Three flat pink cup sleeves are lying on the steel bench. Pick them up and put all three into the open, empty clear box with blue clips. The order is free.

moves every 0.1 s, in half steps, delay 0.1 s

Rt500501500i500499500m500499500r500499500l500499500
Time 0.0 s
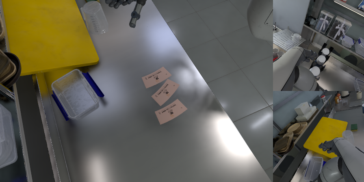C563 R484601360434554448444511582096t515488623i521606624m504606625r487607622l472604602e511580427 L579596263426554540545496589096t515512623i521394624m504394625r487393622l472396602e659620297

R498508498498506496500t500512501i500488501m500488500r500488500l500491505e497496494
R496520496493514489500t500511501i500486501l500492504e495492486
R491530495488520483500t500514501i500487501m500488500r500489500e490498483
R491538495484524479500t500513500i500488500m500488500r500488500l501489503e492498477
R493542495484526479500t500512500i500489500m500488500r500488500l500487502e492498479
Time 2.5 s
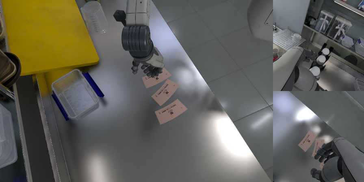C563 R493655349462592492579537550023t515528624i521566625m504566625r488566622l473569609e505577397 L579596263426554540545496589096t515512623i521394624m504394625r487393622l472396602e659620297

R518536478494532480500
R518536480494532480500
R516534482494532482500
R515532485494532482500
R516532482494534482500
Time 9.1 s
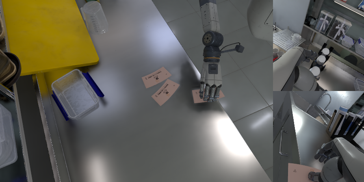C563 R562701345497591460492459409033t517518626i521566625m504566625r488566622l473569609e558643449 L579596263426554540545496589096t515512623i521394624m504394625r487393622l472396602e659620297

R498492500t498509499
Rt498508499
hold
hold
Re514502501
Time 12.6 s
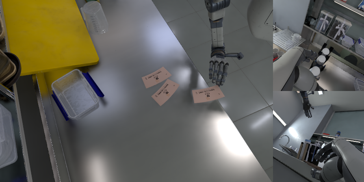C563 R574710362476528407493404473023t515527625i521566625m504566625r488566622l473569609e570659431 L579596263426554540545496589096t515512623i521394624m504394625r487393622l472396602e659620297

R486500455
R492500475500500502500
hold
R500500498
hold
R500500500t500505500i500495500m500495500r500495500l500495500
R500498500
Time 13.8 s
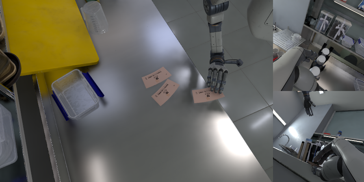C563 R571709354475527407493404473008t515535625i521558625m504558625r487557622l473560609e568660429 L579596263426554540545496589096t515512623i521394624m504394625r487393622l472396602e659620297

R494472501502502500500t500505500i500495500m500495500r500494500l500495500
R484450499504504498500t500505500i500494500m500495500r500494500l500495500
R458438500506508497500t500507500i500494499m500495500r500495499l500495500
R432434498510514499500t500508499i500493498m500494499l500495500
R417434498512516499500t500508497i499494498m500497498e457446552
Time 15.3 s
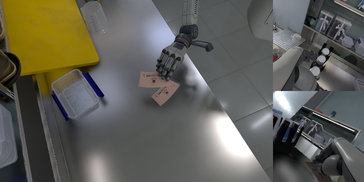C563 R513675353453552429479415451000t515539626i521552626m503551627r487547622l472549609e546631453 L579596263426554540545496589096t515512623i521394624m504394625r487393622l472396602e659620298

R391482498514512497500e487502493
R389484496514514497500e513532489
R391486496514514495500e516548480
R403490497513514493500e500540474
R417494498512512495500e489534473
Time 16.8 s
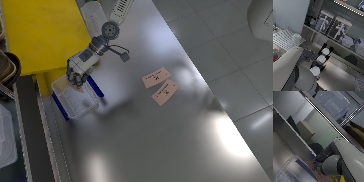C563 R436668343461588473439453436000t515539626i521553626m503551627r487547622l472549609e504604419 L579596263426554540545496589096t515512623i521394624m504394625r487393622l472396602e659620297

R471490509506508497500e491466465 Le500502500
R470490503506506497500
R482498496504504498500
R494502497502502498500
hold
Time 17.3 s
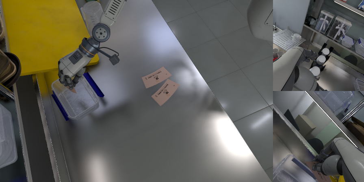C563 R430667343463591479434459437000t515539626i521553626m503551627r487547622l472549609e502597410 L579596263426554540545496589096t515512623i521394624m504394625r487393622l472396602e659620297

hold
hold
R515502511492496501500
R530502521480490504500
R539500527474488506500
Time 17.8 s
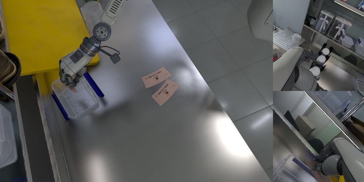C563 R432667344464590475435456437000t515539626i521553626m503551627r487547622l472549609e502598413 L579596263426553540545496589096t515512623i521394624m504394625r487393622l472396602e659620297

R535500527475490508500
R519516512487498511500
R507532489499504512500
R494534478509508509500
R486528477513512507500
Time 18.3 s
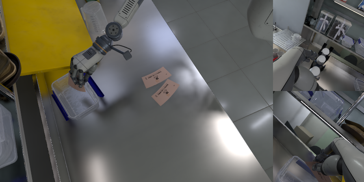C563 R437671346456582464442443442000t515539626i521553626m503551627r487547622l472549609e511620428 L579596263426554540545496589096t515512623i521394624m504394625r487393622l472396602e659620297

R482522480515512507500
R480532482517512506500
R480544482517514506500
R484556477515512507500
R486566475513510507500
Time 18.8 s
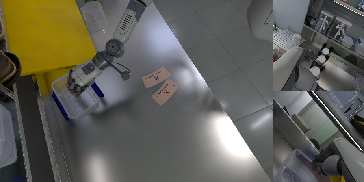C563 R431681342448583482438448441000t515539626i521553626m503551627r487547622l472549609e507623416 L579596263426554540545496589096t515512623i521394624m504394625r487393622l472396602e659620297

R488566479511508505500
R495556488506504503500
R500538496
R500520500
hold
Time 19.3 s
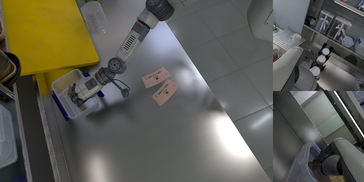C563 R429695338444582490437450441000t515539626i521553626m503551627r487547622l472549609e512637403 L579596263426554540545496589096t515512623i521394624m504394625r487393622l472396602e659620297

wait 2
R500498500t502521493i499487495m501494497
R500496500502500500500t501511496i500495498m501500498r500506500l499506501
Rt501497498i501508500m500510499r500510500l499514501
R500502500t500490498i500513499m500516500r500514500l499517501
Rt500488498i500515499m500513499r501510499l501510499
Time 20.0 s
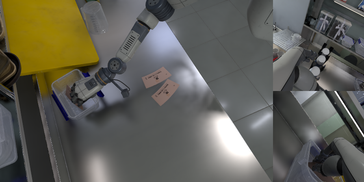C563 R429695338444583490437450440000t515538626i521553626m504554626r487552622l471555610e511637403 L579596263426554540545496589096t515512623i521394624m504394625r487393622l472396602e659620297

Ri500510499r500510500l501505499
Rt500496500i500503500m500501499r500506500l501503499
hold
R500494500
R500466500500496500500
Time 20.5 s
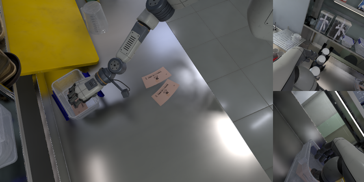C563 R429696338444583490437450440024t515527624i521566625m504566625r487566621l472568609e512637403 L579596263426554540545496589096t515512623i521394624m504394625r487393622l472396602e659620297

R504436504500492498500
R527428510499482494500
R554438515499472492500
R572462517501470492500
R580488519501470490500e489406533
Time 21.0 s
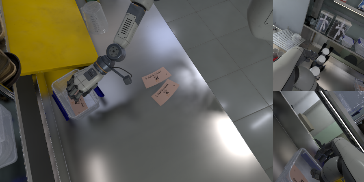C563 R435681340448584483444452433024t515527624i521566625m504566625r487567621l472568609e506621415 L579596263426553540545496589096t515512623i521394624m504394625r487393622l472396602e659620297

R586500518501470490500
R590502520501468490500
R596502519499466488500
R600504521499464488500
R603506523501464488500
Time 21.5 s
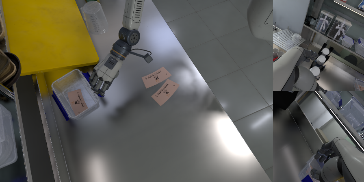C563 R460680344462588470462456418024t515527624i521566625m504566625r487567621l472568609e503596416 L579596263426553540545496589096t515512623i521394624m504394625r487393622l472396602e659620297

R605510522501464488500
R604514520501462488500
R602518521499462488500
R600524519499464488500
R602530519501464488500
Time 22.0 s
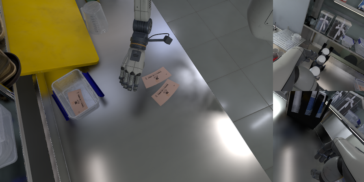C563 R488683350483591461488459409024t515527624i521566625m504566625r487567621l472568609e504588413 L579596263426554540545496589096t515512623i521394624m504394625r487393622l472396602e659620297

R598534519501464490500
R596542519501466490500
R582548516499470490500
R555550511499480492500
R529544507502488496500
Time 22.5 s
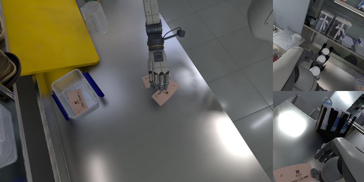C563 R515693355504591460513459410024t515527624i521566625m504566625r487567621l472568609e504597417 L579596263426554540545496589096t515512623i521394624m504394625r487393622l472396602e659620297

R512524503
hold
hold
hold
hold
R501512488
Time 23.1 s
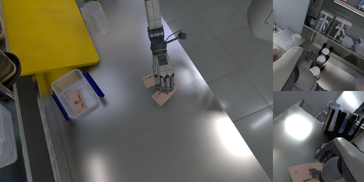C563 R519699356508592460517460410024t515527624i521566625m504566625r487567621l472568609e505604420 L579596263426554540545496589096t515512623i521394624m504394625r487393622l472396602e659620297

R502524478500498500500
R500526482
R503524492
R514518497498504500500
R528510501498510500500
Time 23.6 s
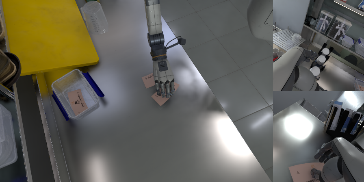C563 R520705352508592461518460410024t515527624i521566625m504566625r487567621l472568609e507612422 L579596263426554540545496589096t515512623i521394624m504394625r487393622l472396602e659620297

R560510500498518500500
R597510501498530500500
R635510503498542500500t500501500
R500500500500500500500
Rt502496502
Rt501497501
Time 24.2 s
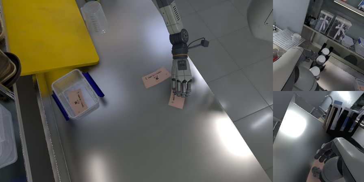C563 R532705352502590457506457410020t515531623i521566625m504566625r487567621l472568609e510617427 L579596263426553540545496589096t515512623i521394624m504394625r487393622l472396602e659620297

Rt500499500
hold
Rt499498500
hold
hold
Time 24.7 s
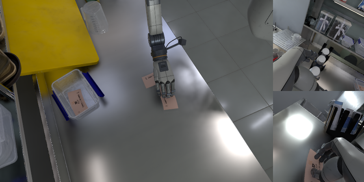C563 R520705352508592460518460410023t515528624i521566625m504566625r487567621l472568609e507612423 L579596263426553540545496589096t515512623i521394624m504394625r487393622l472396602e659620297

R500488500500512500500
R500480498500524500500
R500486496500530500500
R497494494498534500500
R497496494498536502500
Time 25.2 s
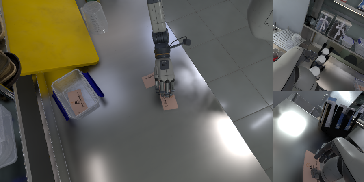C563 R519702352502591460504459409023t515528624i521566625m504566625r487567621l472568609e506609422 L579596263426554540545496589096t515512623i521394624m504394625r487393622l472396602e659620297

R499498494500538502500
R499498492500538500500
R497498492500536500500
R497500492500536500500e511530507
R497500492500538500500
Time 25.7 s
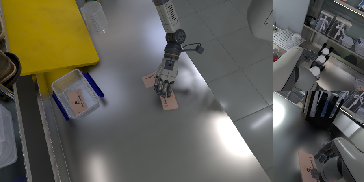C563 R518701350488591461473459413023t515528624i521566625m504566625r487567621l472568609e508614425 L579596263426554540545496589096t515512623i521394624m504394625r487393622l472396602e659620297

R499500492500536502500
R499500494500536502500
R497502494500538500500
R497502494500538500500
R499502494500536500500
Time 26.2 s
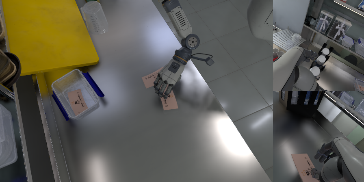C563 R517701349475591468444459428023t515528624i521566625m504566625r487567621l472568609e514626428 L579596263426554540545496589096t515512623i521394624m504394625r487393622l472396602e659620298

R499502494500536502500
R499502494500536502500
R499502494500536500500
R497502494498536500500
R497504494498534502500
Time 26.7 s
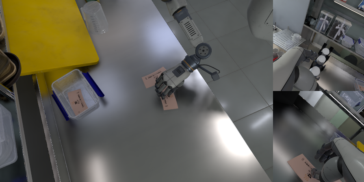C563 R516702348465591478423459452023t515528624i521566625m504566625r487567621l472568609e524642427 L579596263426554540545496589096t515512623i521394624m504394625r487393622l472396602e659619298

R500506496500528502500
R500508496500520500500
R500514498500512500500
R500518500
R500512500500502500500
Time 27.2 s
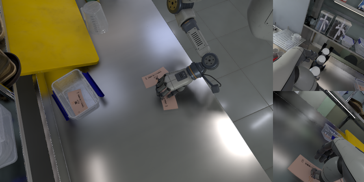C563 R516704347460591487414458471023t515528624i521566625m504566625r487567621l472568609e532652422 L579596263426554540545496589096t515512623i521394624m504394625r487393622l472396602e659619298

hold
Rt500497501
hold
R500504500500498500500t500496501
R508504503500490500500t500495501
R517504506500480500500
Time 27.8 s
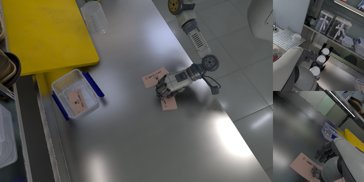C563 R516705347460591487414458472020t515531624i521566625m504566625r487567621l472568609e533652422 L579596263426554540545496589096t515512623i521394624m504394625r487393622l472396602e659620298

R523504510500474500500t500494502
R527504512500468500500t500493502
R529504513500466498500
R529506513502466498500t500492501
R529506513502466500500
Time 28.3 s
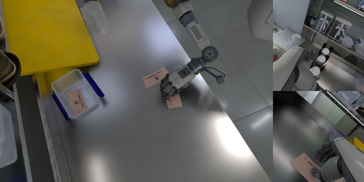C563 R522705349464590477423457452020t515530624i521566625m504566625r487567621l472568609e528645427 L579596263426554540545496589096t515512623i521394624m504394625r487393622l472396602e659620298

R531506513500466500500t500491501
R531504513500466498500t500491502
R529504513502466498500
R530506515502466498500t500491502
R530506515500466498500
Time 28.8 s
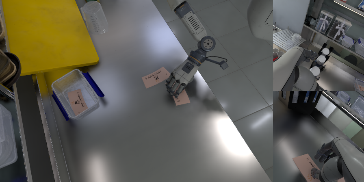C563 R529705351472590468442457431022t515529624i521566625m504566625r487567621l472568609e521636430 L579596263426554540545496589096t515512623i521394624m504394625r487393622l472396602e659620298

R532506515500466498500t501491501
R529506513502466498500
R529506513502466498500t501491501
R529506513500466498500
R529508513500466498500
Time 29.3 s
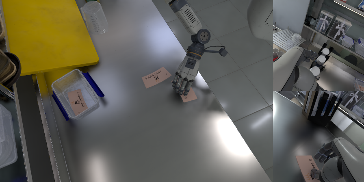C563 R537704354484590461465457416023t515527624i521566625m504566625r487567621l472568609e516628430 L579596263426554540545496589096t515512623i521394624m504394625r487393622l472396602e659620298

R529508513502466500500
R529506513502466500500
R529506513502466498500
R529506513502466498500
R529506513502466498500
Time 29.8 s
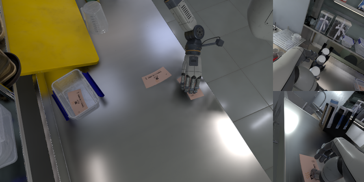C563 R545705356496590457493457410023t515527624i521566625m504566625r487567621l472568609e513623428 L579596263426554540545496589096t515512623i521394624m504394625r487393622l472396602e659620298

R529506513500464498500
R527506514500466500500t502493501
R525506512502470500500
R523506510502474498500
R519506510502482498500
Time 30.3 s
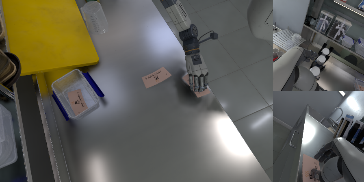C563 R553704358509590458520457412024t515527624i521566625m504566625r487567621l472568609e510619426 L579596263426554540545496589096t515512623i521394624m504394625r487393622l472396602e659620298

R515506511502490500500
R511498505
R506490501
R502478500t501496501
R502466500t499503500
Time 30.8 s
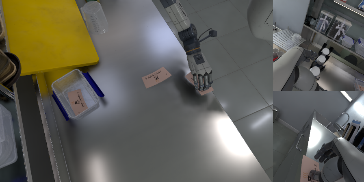C563 R556704360513591460528458414029t516522625i521566625m504566625r487567621l472568609e510618426 L579596263426554540545496589096t515512623i521394624m504394625r487393622l472396602e659620298

R500476500t499506499
Rt499506499
R500500500
hold
Rt500494500i500506500m500507500r500506500l500507500
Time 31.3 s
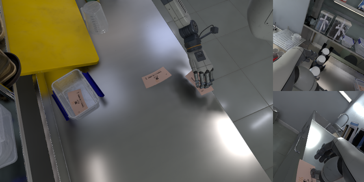C563 R557699360513591460528458414024t515527625i521566625m504566625r487567621l472568609e508614425 L579596263426554540545496589096t515512623i521394624m504394625r487393622l472396602e659619298

R498502502503500506500t500482500i500518500m500517501r500516500l499518500
R498502504505500512500t500473500i500527500m500527501r500524501l498525498
R498502504507502513500m500520500l500519497
R499504506507502515500m500512499r500513499
R499504506507502515500r500506499l501503499
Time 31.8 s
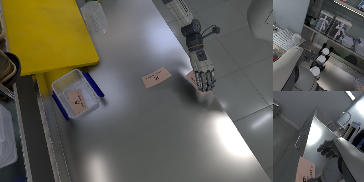C563 R556700361505593464530464412076t515501625i521593625m504592626r487591622l471594607e508614425 L579596263426554540545496589096t515512623i521394624m504394625r487393622l472396602e659619298

R501502506507502513500
R498502504505502514500
R498504504505502516500
R498504504507502515500
R501504506507500513500
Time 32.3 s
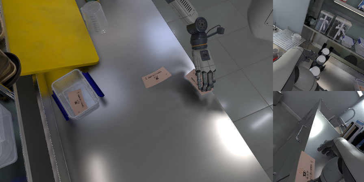C563 R555701362491595470533474409080t515499625i521594625m504594625r487595622l472596607e508615425 L579596263426554540545496589096t515512623i521394624m504394625r487393622l472396602e659620298

R499504506505500514500
R499504506507502515500
R498504504507502515500
R498504504505502514500
R498504504505502514500
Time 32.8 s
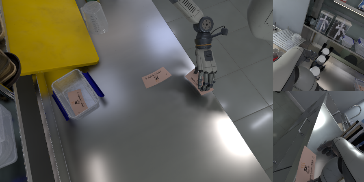C563 R554702364478595476534484407080t515499625i521594625m504594625r487595622l472596607e510618426 L579596263426554540545496589096t515512623i521394624m504394625r487393622l472396602e659620298

R499504506507502513500
R499504506507502515500
R500506504507502515500
R500512502505500512500
R500516502503500506500
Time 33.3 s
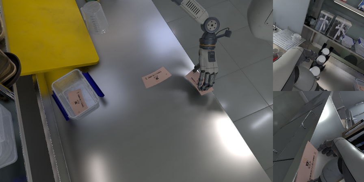C563 R553703366465592483534495406080t515499625i521594625m504594625r487595622l472596607e512623428 L579596263426554540545496589096t515512623i521394624m504394625r487393622l472396602e659620298

R498518502
R500516500
R500510500
R500504500500500500500
hold
